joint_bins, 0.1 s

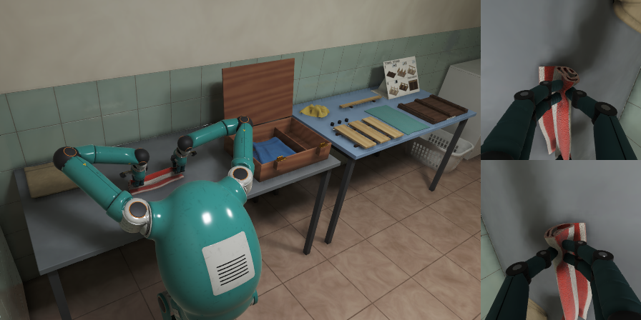R joints 137 69 -87 131 77 -82 -85, 498 -114 62, 48 0 -88, -88 1 -48, 5, tips 0 -13 146, 12 9 146, -12 10 146. L joints 151 66 -102 133 -99 73 99, 479 101 60, 47 -1 -88, 88 -1 47, 2, tips 0 15 147, 12 -4 147, -12 -5 148. Torso joints 295. Base. Camera -911 523 1153, 67 -49 -55, -55 -83 8

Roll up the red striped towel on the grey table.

128 127 128 133 125 126 133 0 128 128 128 128 128 128 128 128 128 128 127 128 133 124 130 136 1 128 128 128 128 128 128 128 128 128 128 128 128 128
